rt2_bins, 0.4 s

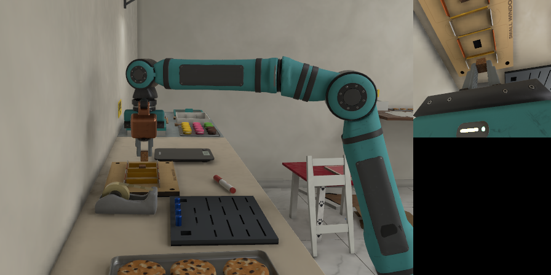R 644 -450 111, 0 1 -100, -95 31 0, 21. Base. Camera 999 682 404, -43 -88 -20, -90 43 3

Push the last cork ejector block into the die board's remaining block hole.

0 128 121 102 128 128 128 255 128 128 128
